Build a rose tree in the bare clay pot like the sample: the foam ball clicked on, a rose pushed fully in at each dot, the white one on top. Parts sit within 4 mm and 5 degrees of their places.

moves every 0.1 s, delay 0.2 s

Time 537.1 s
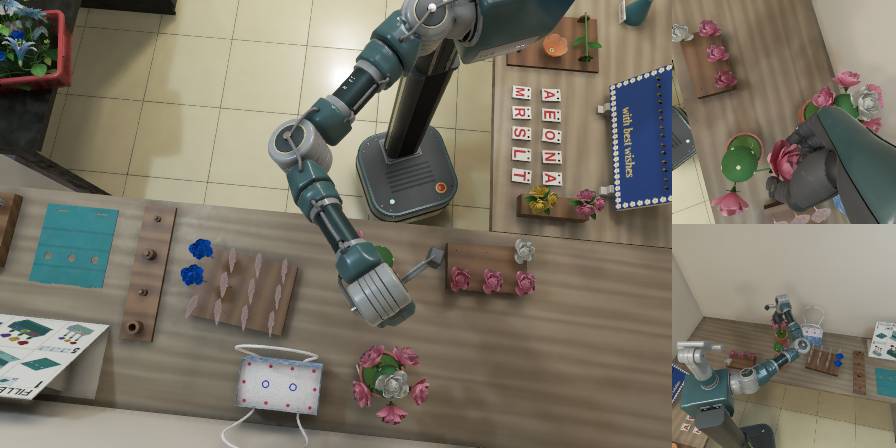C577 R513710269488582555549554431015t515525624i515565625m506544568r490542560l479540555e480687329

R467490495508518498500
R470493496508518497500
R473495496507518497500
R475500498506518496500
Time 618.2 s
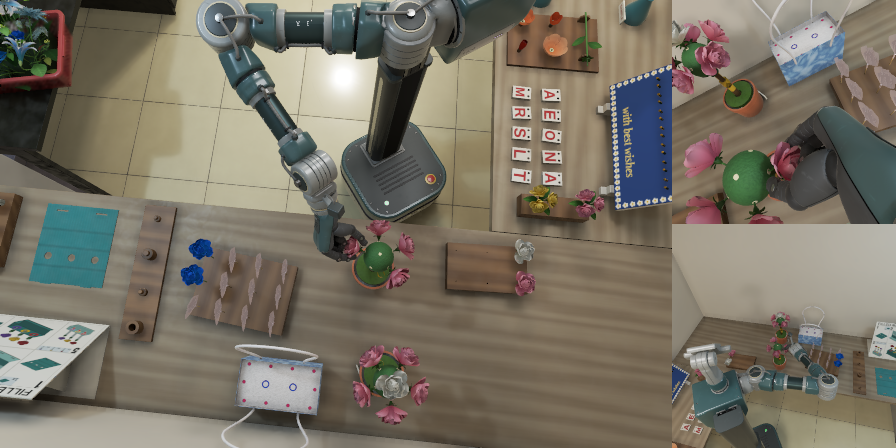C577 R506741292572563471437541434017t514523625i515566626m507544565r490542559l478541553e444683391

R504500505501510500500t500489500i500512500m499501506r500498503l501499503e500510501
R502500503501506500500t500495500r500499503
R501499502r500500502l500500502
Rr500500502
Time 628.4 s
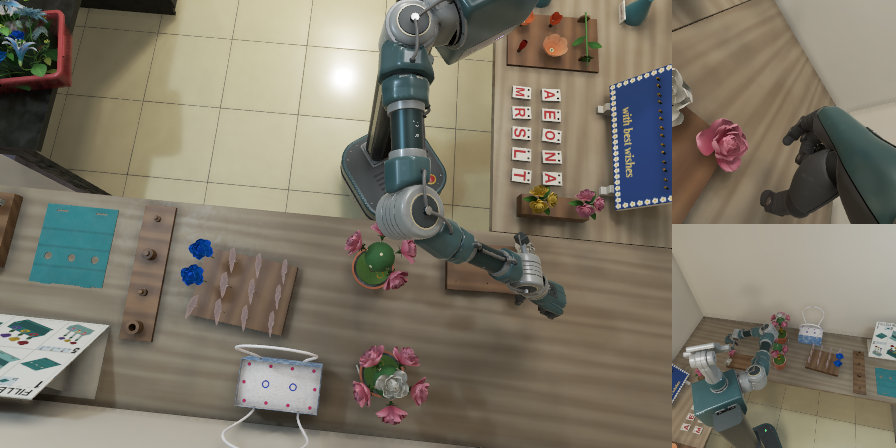C577 R620780267498595470600500493041t515509624i515585625m506544574r490540566l478539559e528694301

R502520523
R501519516
R501515510
R500513507
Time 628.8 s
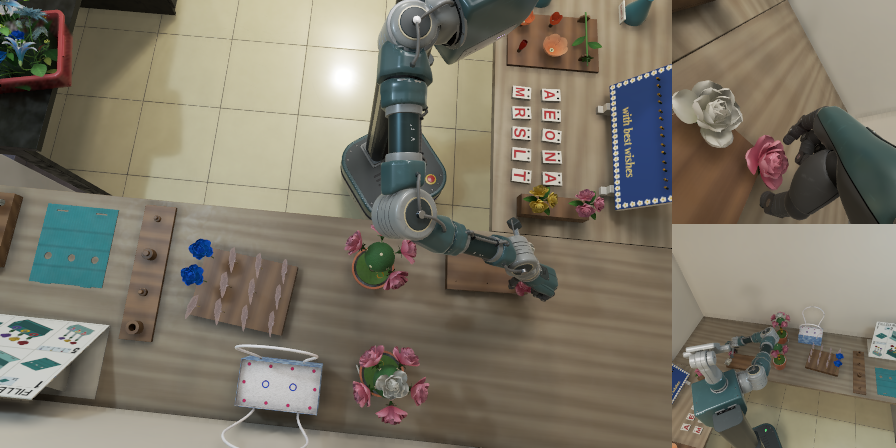C577 R621789275498595469600500494042t515508624i515586625m506544575r490540567l479539560e527702303

R500507504
hold
hold
Rt500505500i500494500
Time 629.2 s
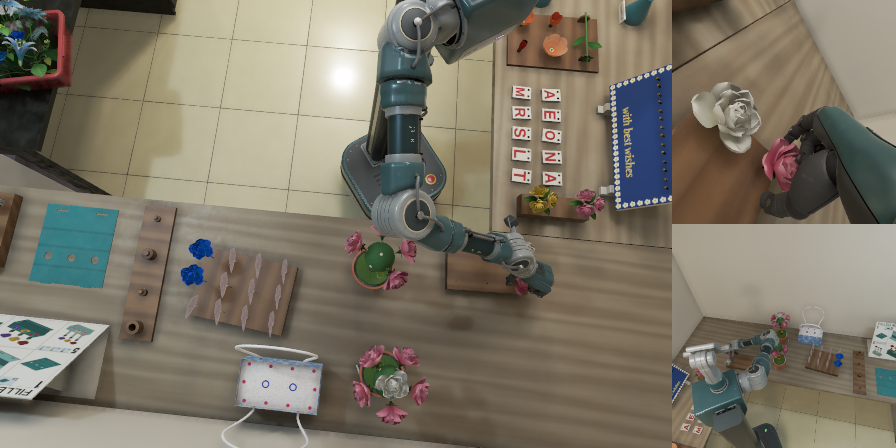C577 R621792277498595469600500494042t515508624i515586625m506544574r490540567l479539560e527704304

hold
Rt500505500i500494500
Rt500504500i500495500
Rt500503500i500495500
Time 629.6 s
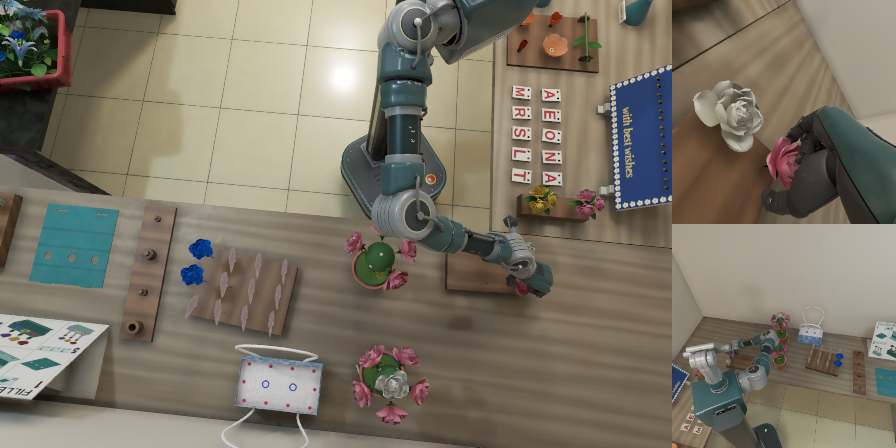C577 R621792277498595469600500494035t515512624i515580625m506544574r490540567l479539560e527705304

Rt500503500i500495500
Rt500504500i500495500
Rt500504500i500496500
Rt500504500i500496500
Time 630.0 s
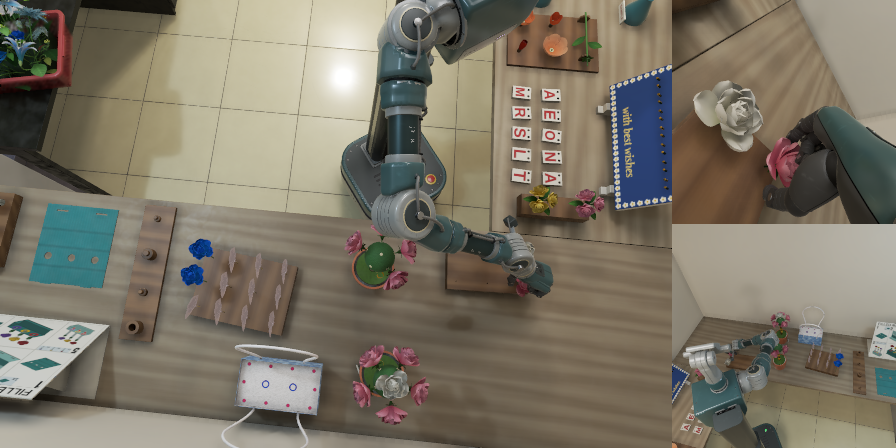C577 R621792277498595469600500494027t515517624i515574625m506544574r490540567l479539560e527705304

Rt500504500i500496500
Rt500504500i500496500
Rt500504500i500495500
Rt500501500i500498500r500500499
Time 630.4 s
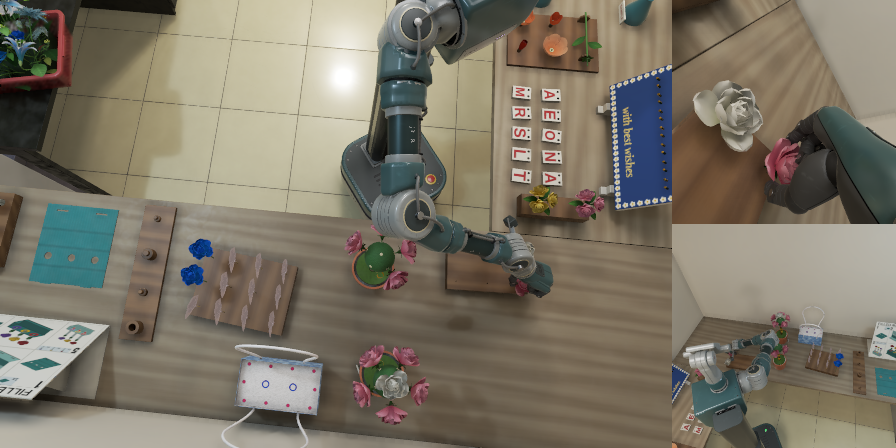C577 R621792277498595469600500494021t515521624i515571626m506544574r490540567l479539560e527705304

Rt500505499i500494499m500500498r500500498l500500498
R500495502t500506499i501493498m500500497r500500497l501500497
R500486502t500508499i501491498m500500497r500500497
R501475501t500507499m500500497r500500497l501500497e498481495
R501468501m500500497r500500497
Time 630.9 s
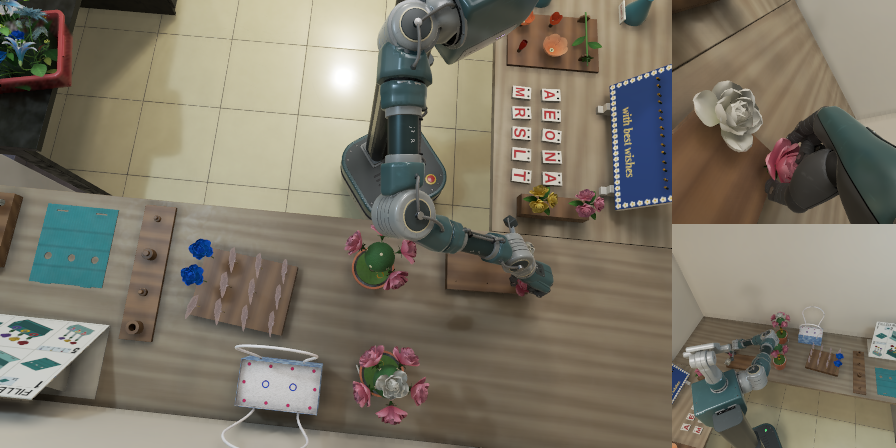C577 R621790277498595469600500494019t515522624i515569625m506544572r490540564l479539557e526703303

R500469501m500500497r500500497l500500498
R500476502t500506499m500500497r500500497l500500498
R500486502
R500494502m500500497r500501498l500501498
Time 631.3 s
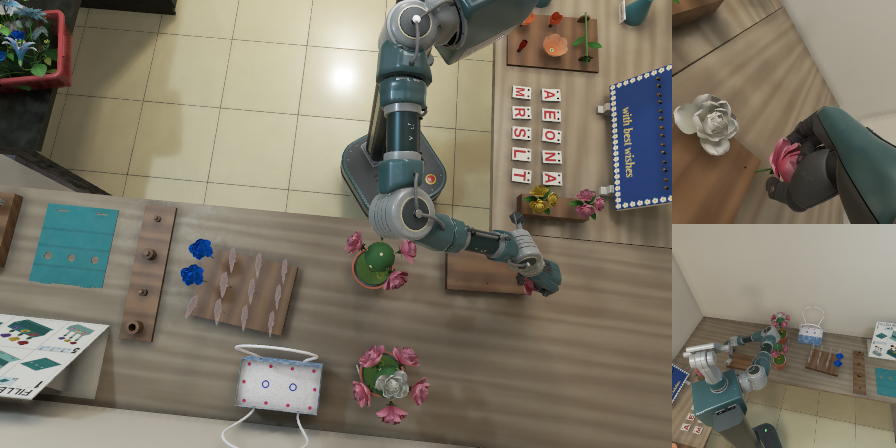C577 R621779277498595469600500494016t515524624i516566625m506544568r490540560l479539554e524696302

hold
hold
Rt501506499r499501499l500501499
R500498501
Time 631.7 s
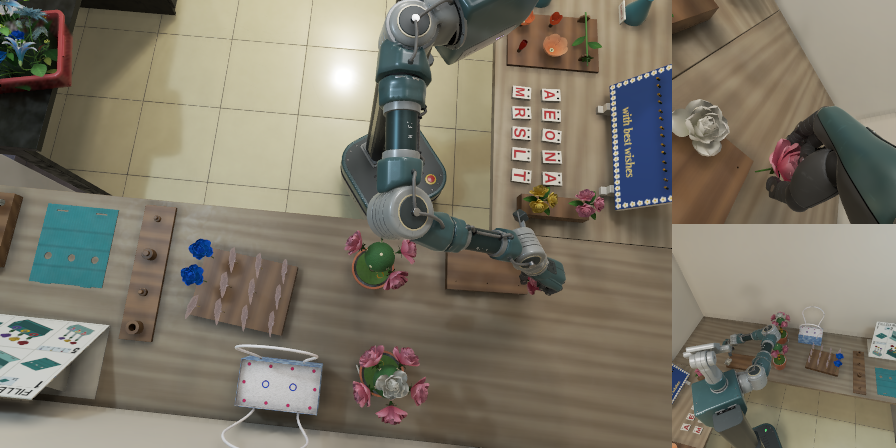C577 R621777277498595469600500494015t515525624i516566625m506544565r490541558l479541553e524695302

R500489501502502500500
R498477500505504501500
R493464498508507502500
R486456497511509503500
R478452496512511503500e481470500
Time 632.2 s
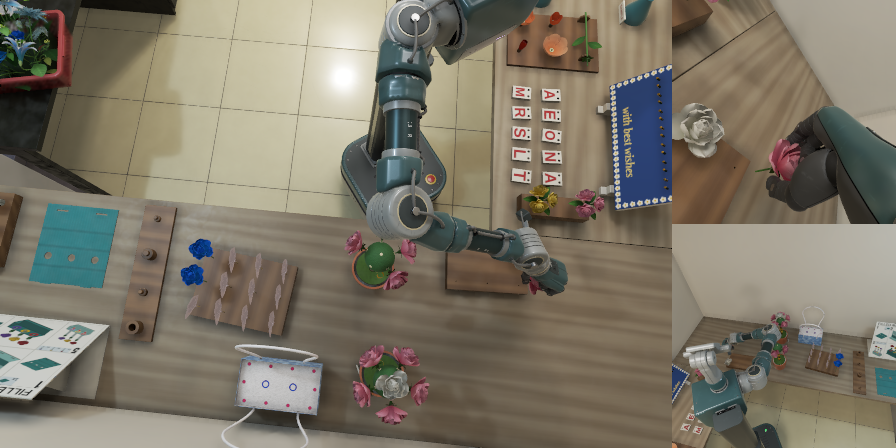C577 R619769276495597475599502489015t515525624i516566625m506544565r490541558l478541552e522689301

R471453495512511502500
R465456493512510502500
R461459493512510501500
R458462493511509501500
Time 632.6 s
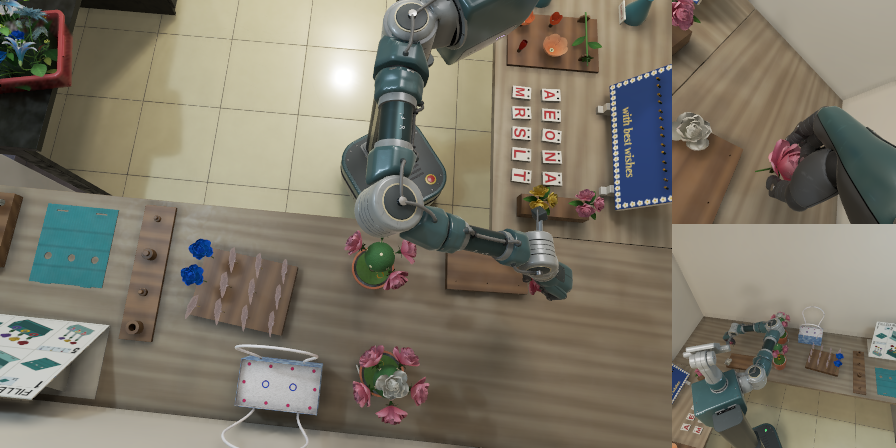C577 R610753275491599490597507476014t515526624i516566625m506544565r490541557l478541552e512679302

R456465493511509501500e466487511
R454468493511509501500
R453469492510509500500
R451472493510509500500
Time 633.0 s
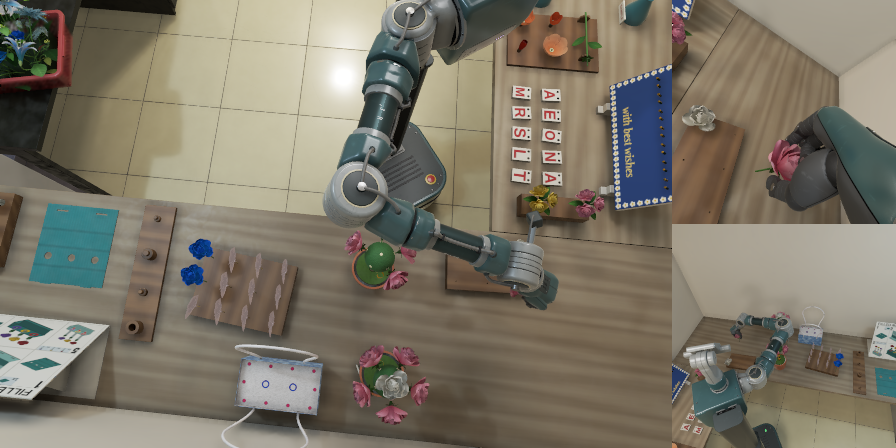C577 R592738272490599507593512466014t516526624i516566625m506544565r490541557l478541552e497674307

R450474492510509499500
R448477493510508499500
R447478493510508499500
R447479493510508499500e475501517
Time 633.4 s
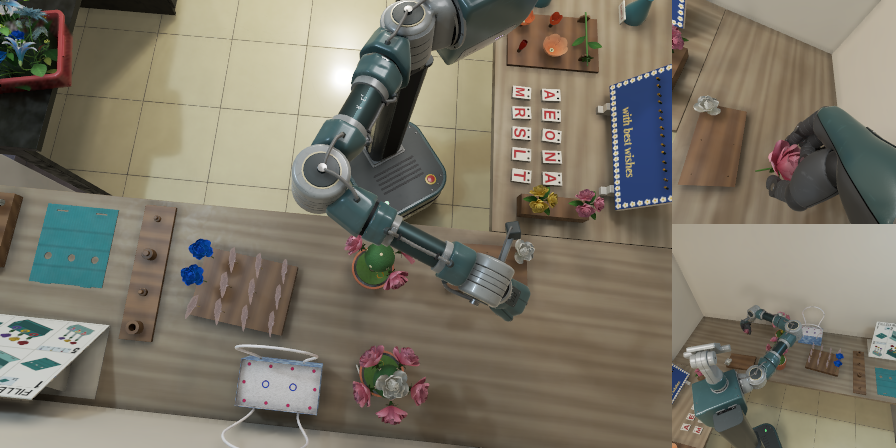C577 R569726269494597524588517455014t516526624i516566625m506544565r490541557l478541552e483674314

R447482493510509498500e477501517
R446485493510509498500e479501517
R444488494511509498500
R444489494511509497500
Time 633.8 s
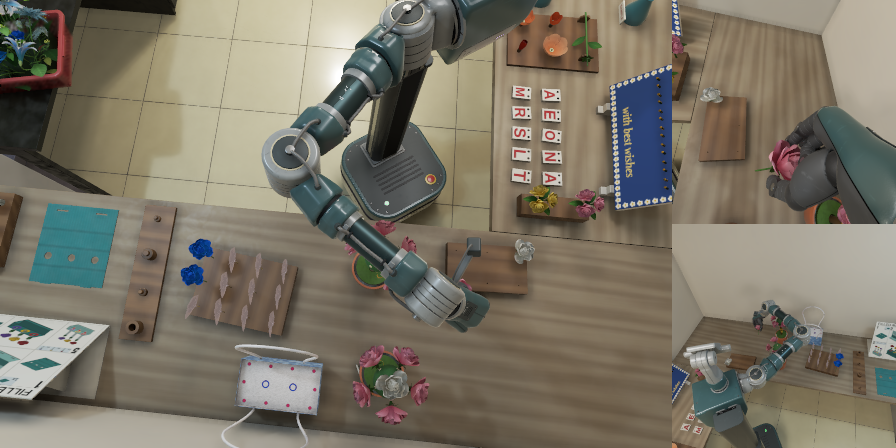C577 R548719266500593538583521448014t516526624i516566625m506544565r490541557l478541552e473674321

R443493495511510496500
R443497496511511496500
R443502497512511495500
R446509499513512494500
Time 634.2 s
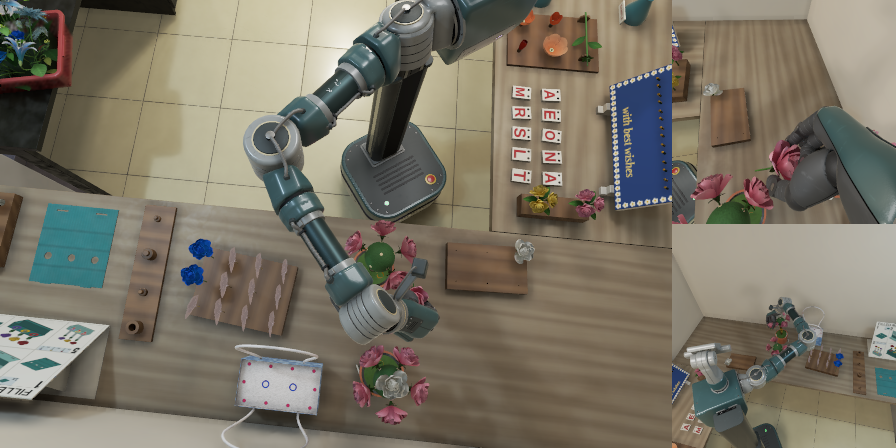C577 R528716264510587549577524441014t516526624i516565625m506544565r490541557l478541552e467677327

R450516501513513493500
R458524503512513493500
R468531506512512493500
R481535508511511493500
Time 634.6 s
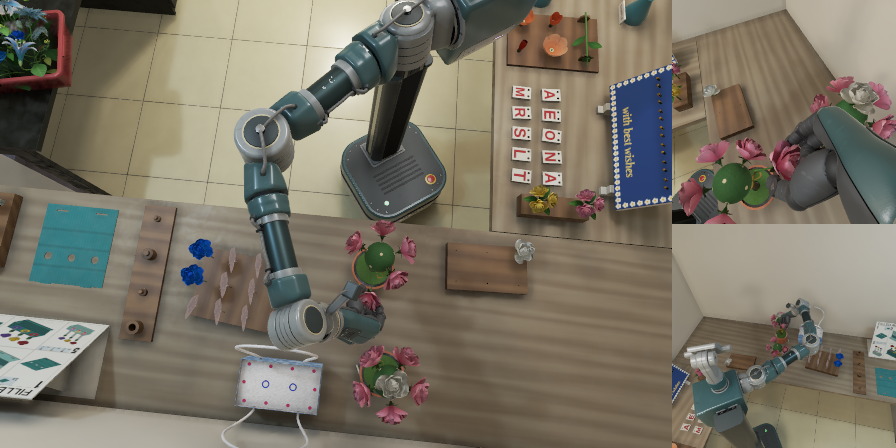C577 R505721264529573561568529433014t516526624i516565625m506544565r490541557l478541552e463680331

R491536509509510493500
R498529508506508495500
R501521507504505497500
R502510505
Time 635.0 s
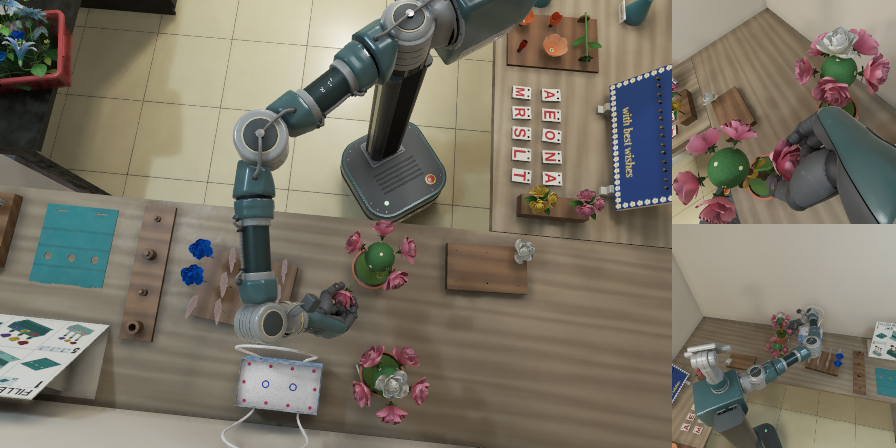C577 R500735266545561565561533428013t516526624i516565625m506544565r490541557l478541552e462683332

R501503503500501499500
R501499502
hold
hold
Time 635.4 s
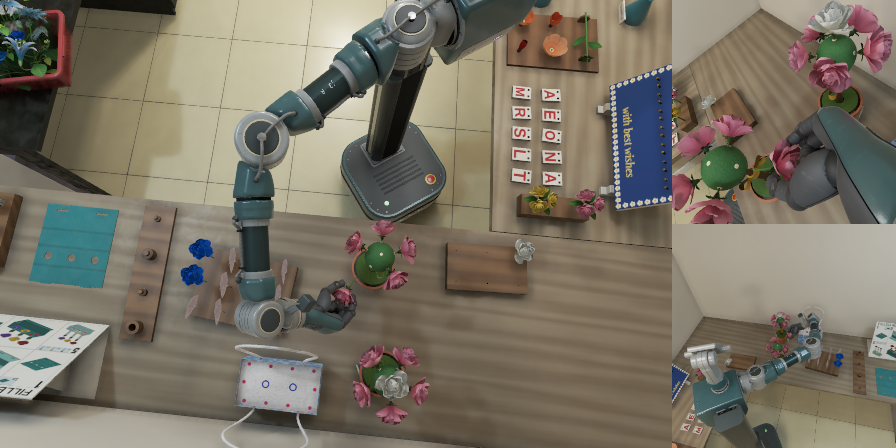C577 R500738267547559565560532427013t516526624i516565625m506544565r490541557l478541552e462683333

R504498505497504501500
R507498508494507502500
R509497512493509502500
R509498512493509501500
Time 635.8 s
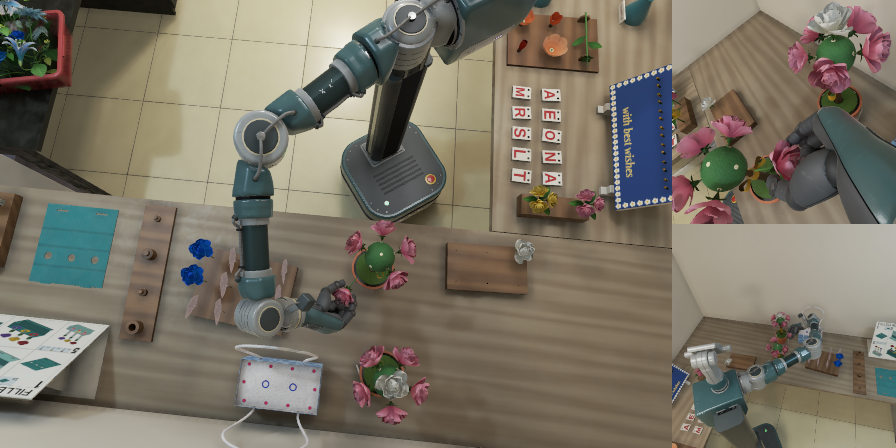C577 R501738267549561562557531424013t516526624i516565625m506544565r490541557l478541552e459683337

R510500511495506500500
R510503511
R510504509
R507504508
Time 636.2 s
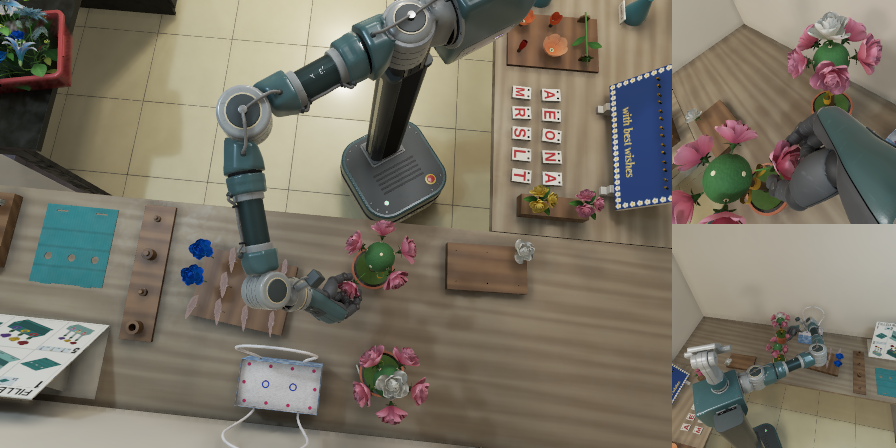C577 R505738271554566552549525417013t516526624i516565625m506544565r490541557l478541552e454682345

R506502506t500505499i500495499r500501500
R505501506
R505500506
R504501506
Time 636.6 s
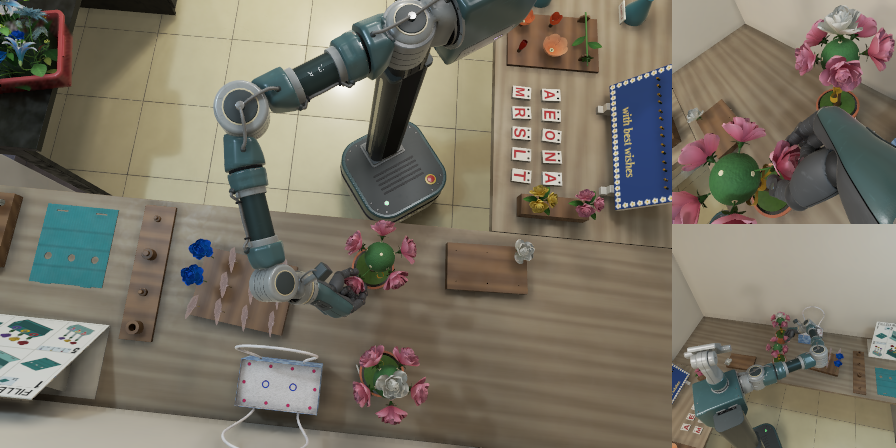C577 R508739274554566552549525417013t516527624i515565625m506544565r490542557l478541552e453682346

Ri501495499
Rt500504499
Rt500502500i500497500m500500501r500500501l501500501
Rm500500502
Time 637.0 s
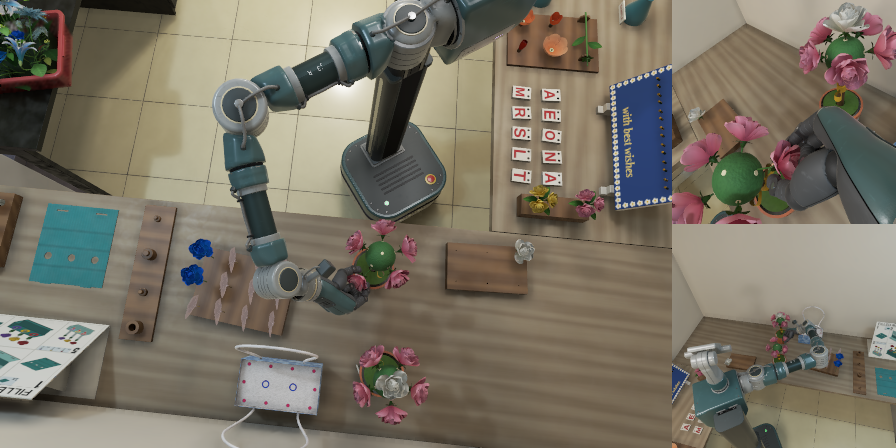C577 R509740275554566552549525417013t516527624i516565625m506544564r490542558l478541552e453682347

Rr500500501l500499502
R500500501t500504499i501496499m500500502r500500501l500499501
R499500499t500504499i501495499
R497500497
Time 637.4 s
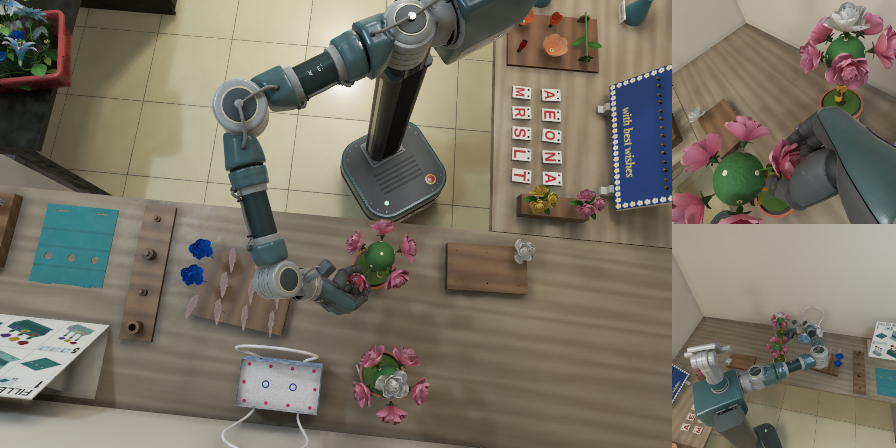C577 R509740275554566552549525417013t516527624i515565625m506544566r490542559l478541554e453682347

R495500496
R494499495i500496499
R494498495
R495496495
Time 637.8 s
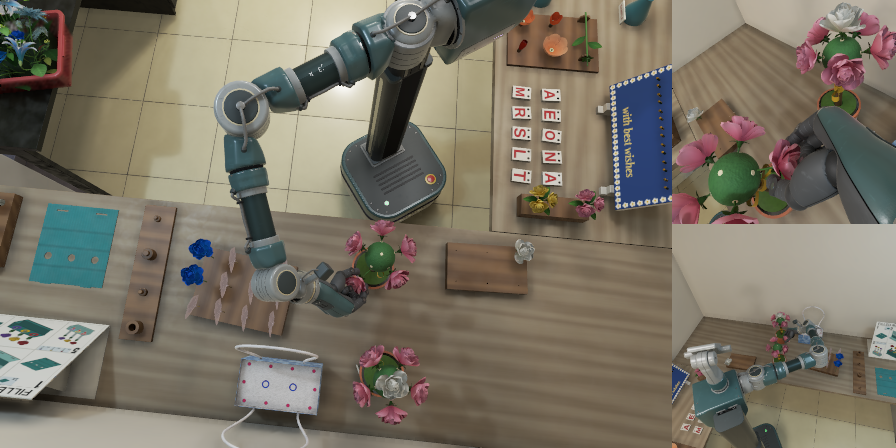C577 R507740272554566552549525417013t516527624i516564625m506544566r490542559l478540554e454682345

R496496496
R497495500
R500493506
R501493509
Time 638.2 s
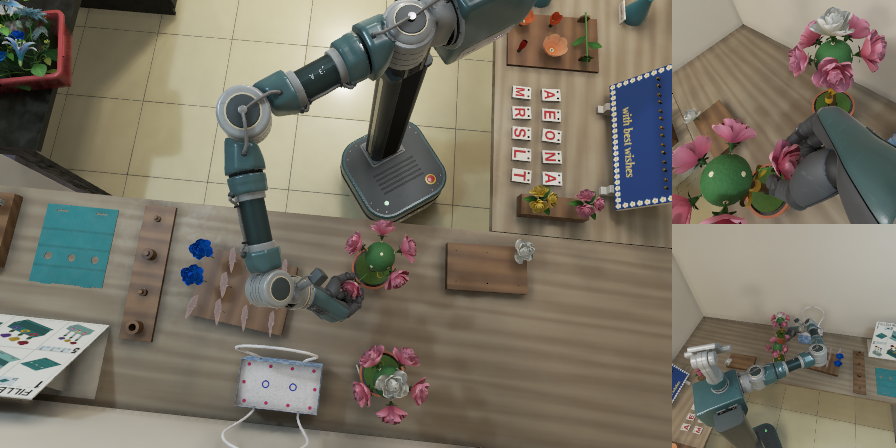C577 R505739270554566552549525417012t516527624i515564625m506544566r490542559l478540554e454682344

R502495507
hold
hold
hold
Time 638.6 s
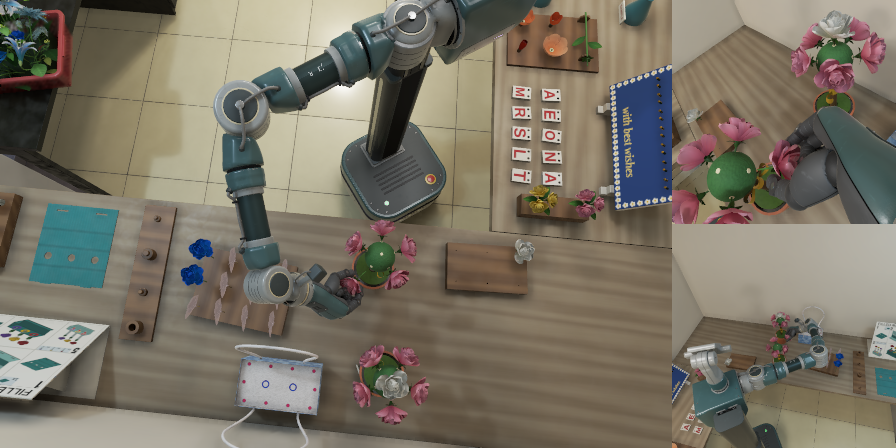C577 R505737273554566552549525417012t516527624i515564625m506544566r490542559l478540554e453682346

R503500502502498500500
R505501502504495499500
R507502502505493498500
R507503501504494498500
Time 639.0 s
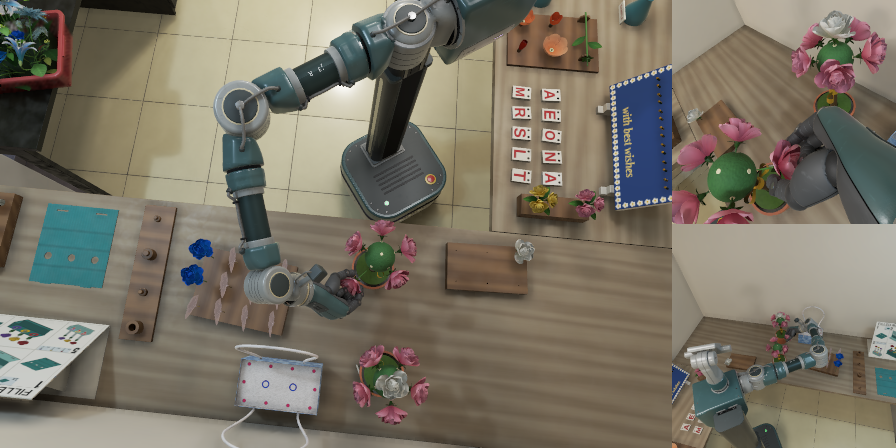C577 R506738273552565555552527419012t516527624i515564625m506544566r490542559l478540554e454682344

R505502502502496499500
R503500503
R502499504
R503500504
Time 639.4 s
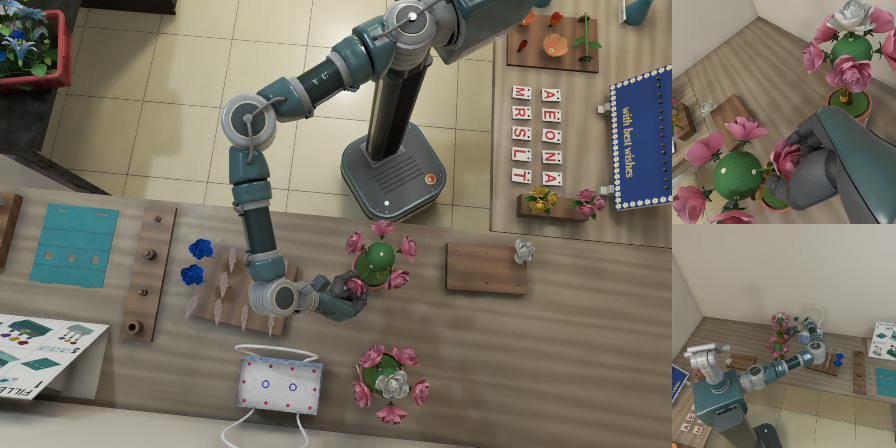C577 R508739273550561561557529423012t516527624i515564625m506544566r490542559l478540554e456682340

R504501505
R505501505
hold
R501500503
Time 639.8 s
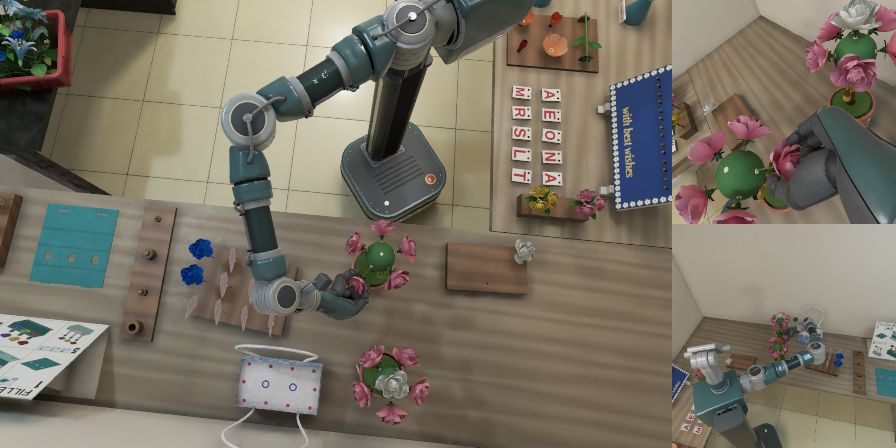C577 R509739274550562561557529423012t516527624i515564625m506544566r490542559l478540554e456682341

hold
Rt499504499i500496499
hold
hold
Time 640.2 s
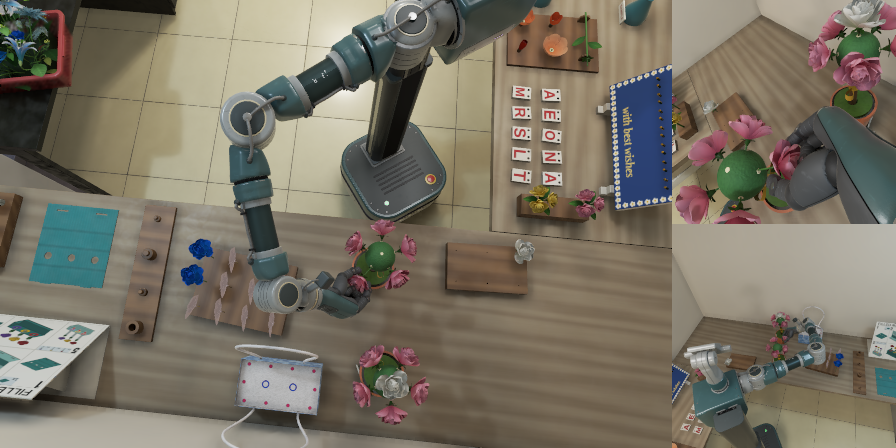C577 R509739274550562561557529423012t516527624i515564625m506544566r490542559l478540554e456682341

R502498503499501501500
R503498505498501502500
R503499505
R503500505499500501500
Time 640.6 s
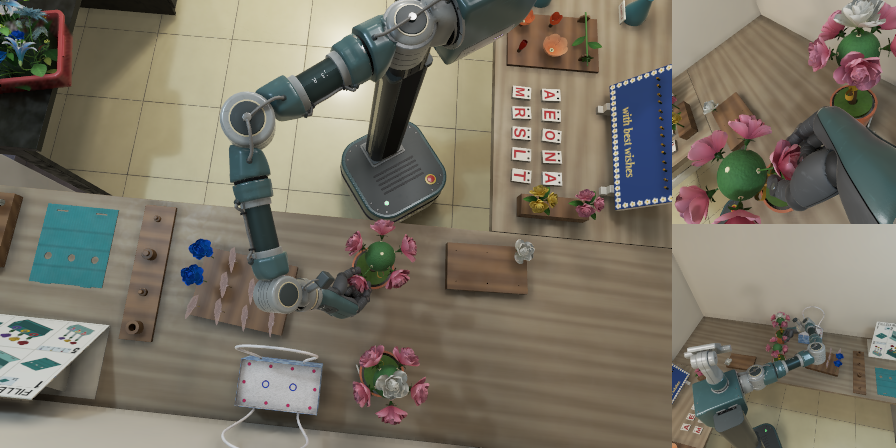C577 R509739275550563560556529422012t515527624i515564625m506544566r490542559l478540554e455682342

hold
R502500503
Rt501505499
hold
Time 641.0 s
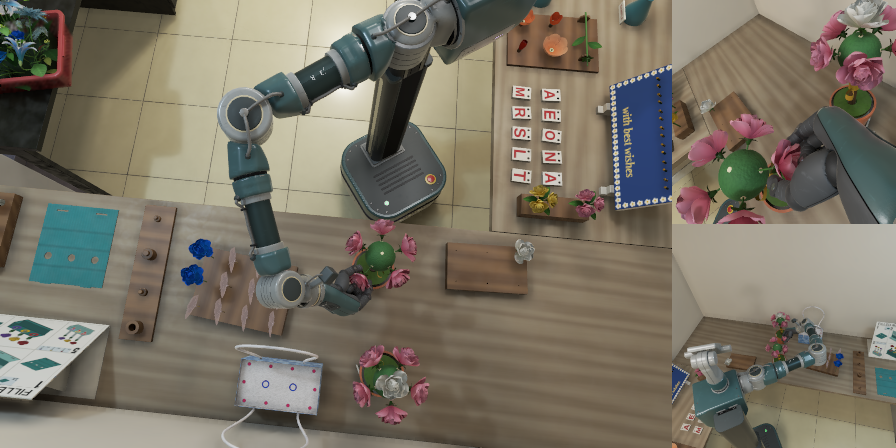C577 R510739275549564559556529422013t515526624i515564625m506544566r490542559l478540554e455682343

hold
hold
hold
hold
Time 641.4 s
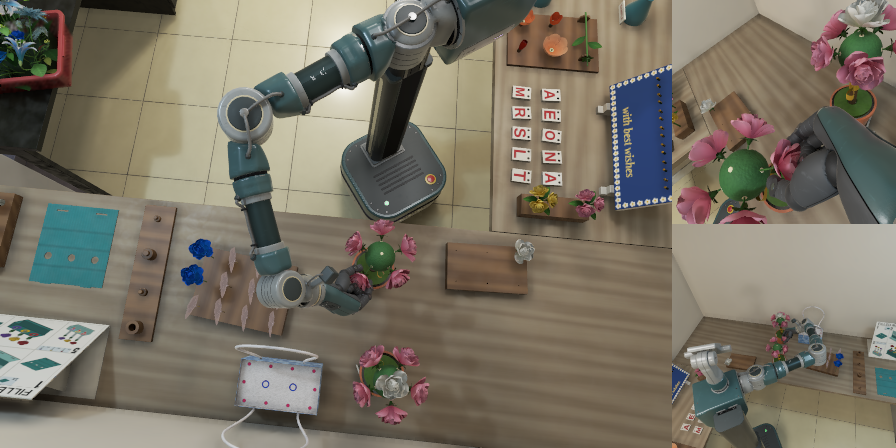C577 R510740275549564559556529422013t515526624i515564625m506544566r490542559l478540554e455682343

R499499500
R498500498
R496500496
R495500495
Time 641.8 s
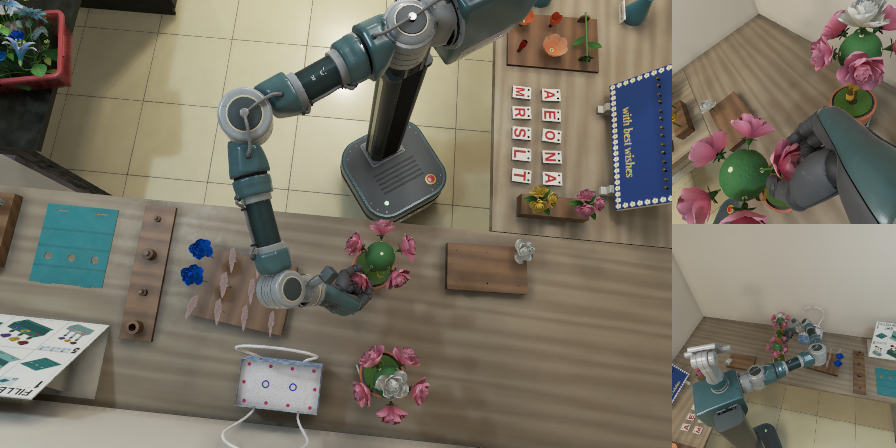C577 R510740275550564559556529422013t515526624i515565625m506544566r490542559l478540554e455682343

R494499495
R495497495
R495496495t499505499
R497496497
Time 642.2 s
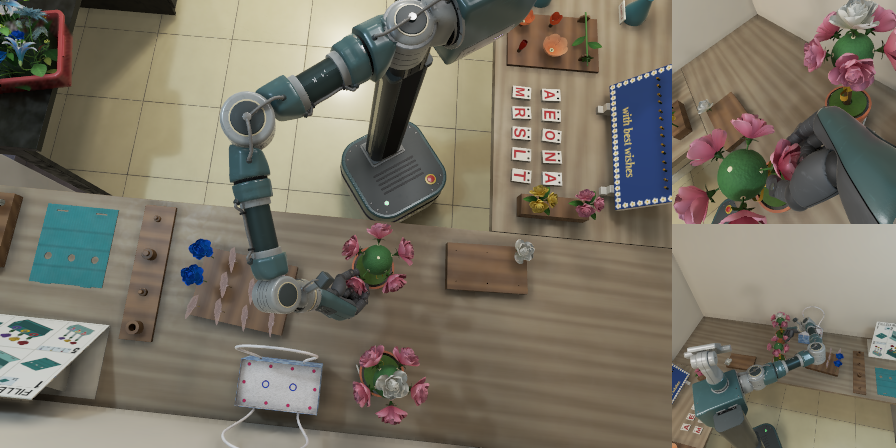C577 R507740272550564559556529422013t516526624i515565625m506544566r490542559l478540554e456682341

R501498501
R505499505
R505500505
hold
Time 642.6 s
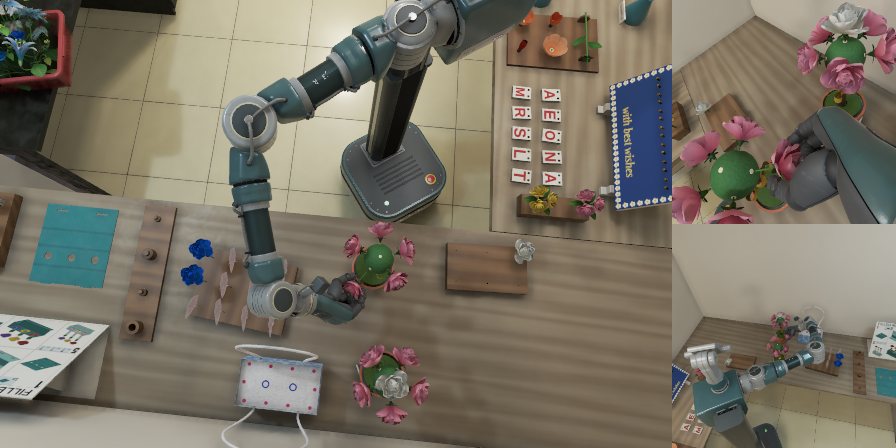C577 R507739271549564559556529422013t515526624i515564625m506544566r490542559l478540554e457682340

hold
hold
R502501505498500500500
R503501507497501500500
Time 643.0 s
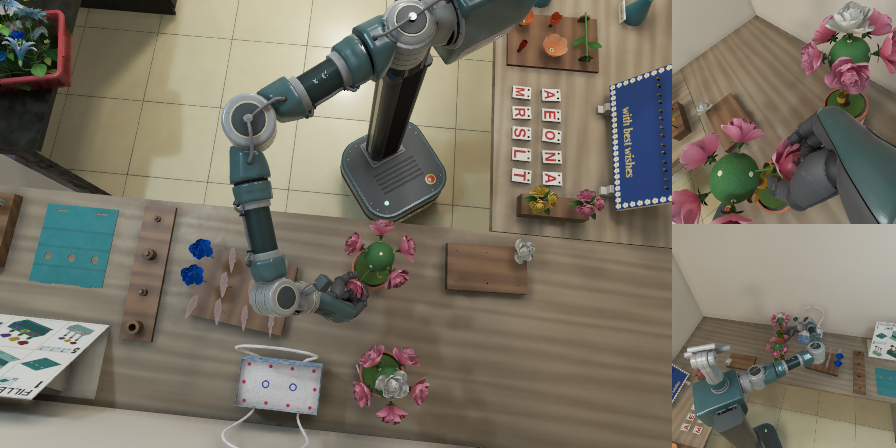C577 R508739272549564559556529422013t515526624i515564625m506544566r490542559l478540554e456682340

R502501507
R501500504
R503501503
R505501503
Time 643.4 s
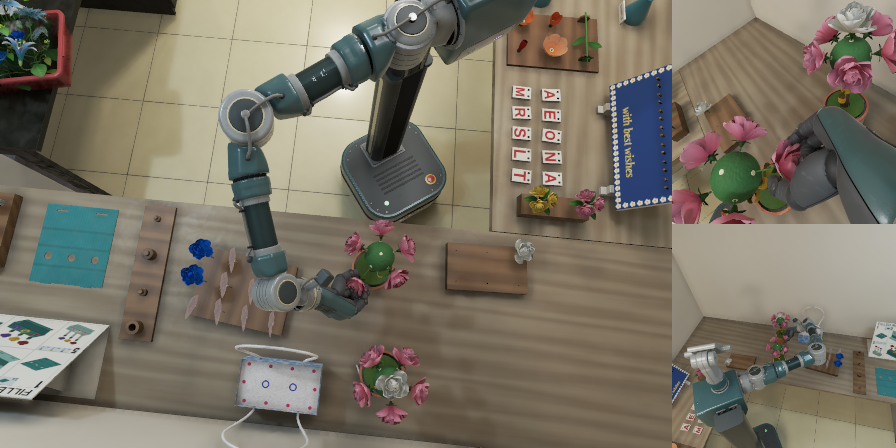C577 R508740273550565557555527421013t515526624i515564625m506544566r490542559l478540554e455682343

R505501505
R504500506
hold
R502500504
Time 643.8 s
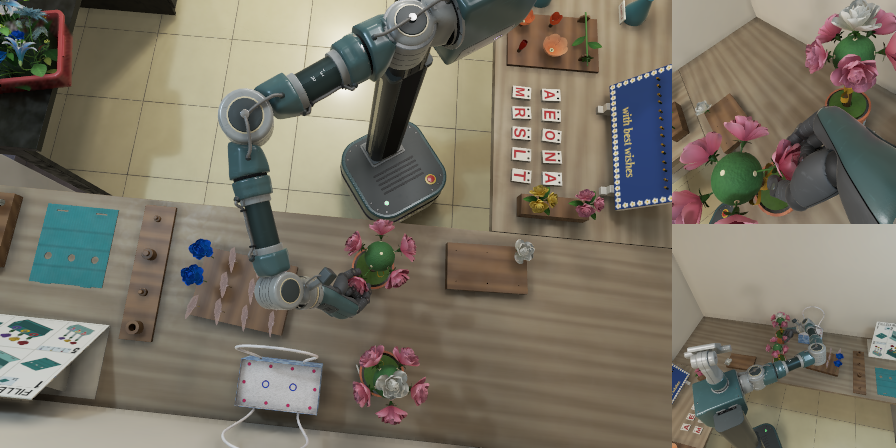C577 R509740274550565557555527421013t515526624i515565625m506544566r490542559l478540554e455682343

hold
hold
hold
R499500500
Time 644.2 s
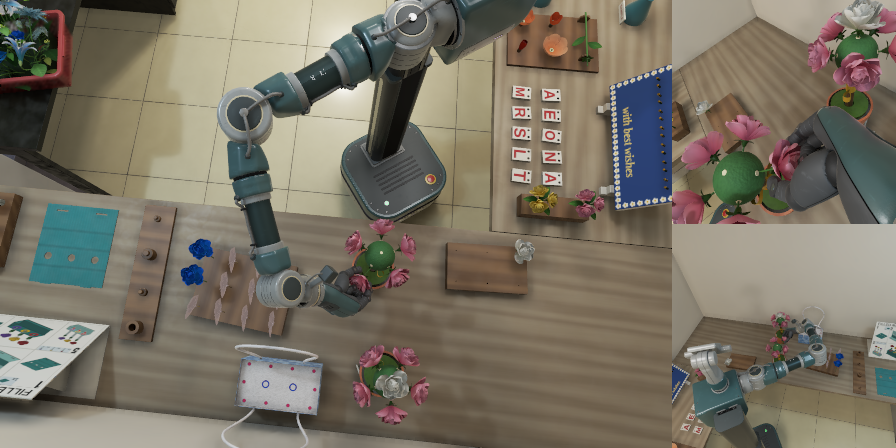C577 R510740274550565557555527421014t515526624i515565625m506544565r490542559l478540554e455682343

R497500498
R496500496
R495500495
R495499495
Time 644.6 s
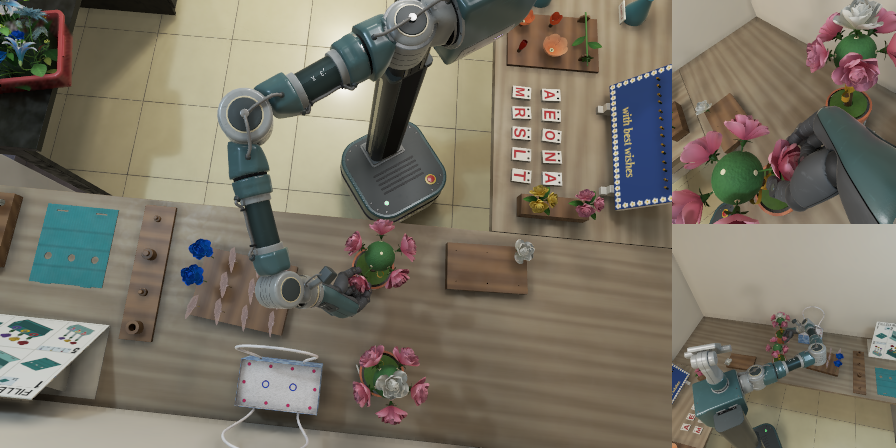C577 R509741274550565557555527421014t515526624i515565625m506544566r490542559l478540554e455682342

R495497495
R495496495
R496495497
R501493503499500501500t501506499
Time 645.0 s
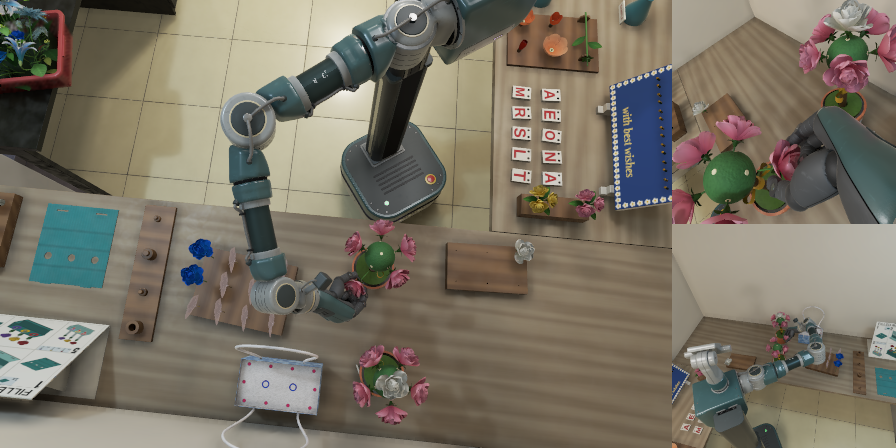C577 R506740271550565557555527421013t515526624i515564625m506544566r490542559l478540554e456682340

R506491508
R506493509i501495499
Rr500500499
Rm500500499
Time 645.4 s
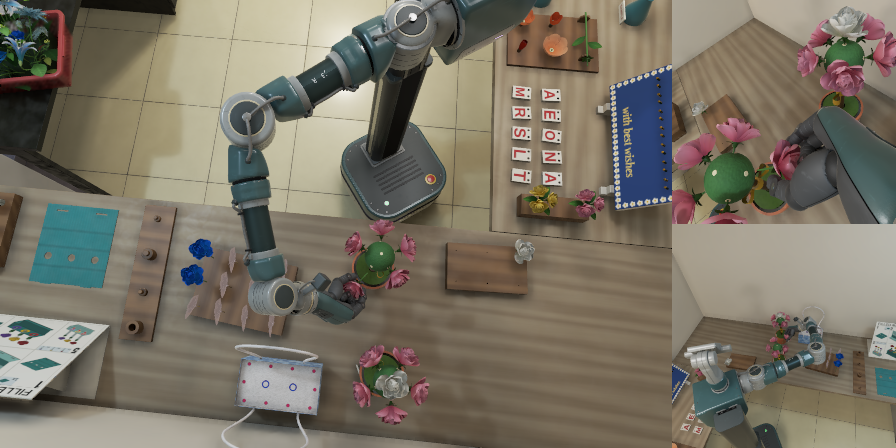C577 R507738272549566557555527421012t515527624i515564625m506544566r490542559l478540554e455682342

hold
hold
R502501503502498499500l500501499
R503503504504497498500i500495499
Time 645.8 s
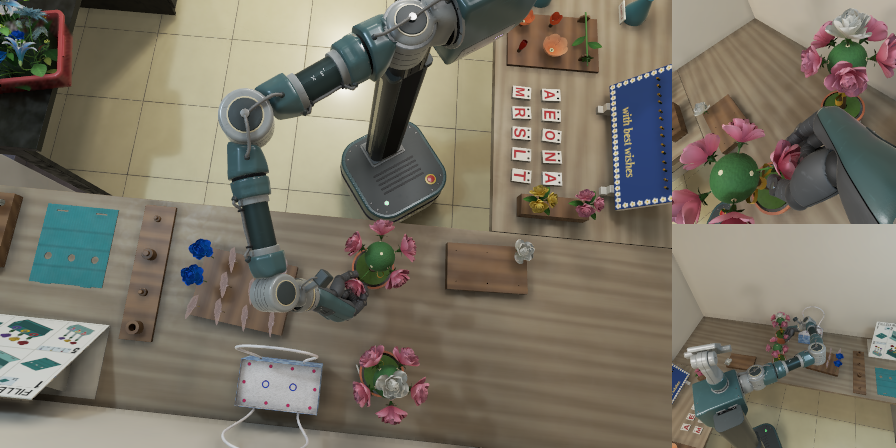C577 R507738272549566557555527421012t515527624i516564625m506544565r490542559l478540554e455682342

R504504504504498498500i500496499
R503502504m500500501l501500500
R502500504
R501499503
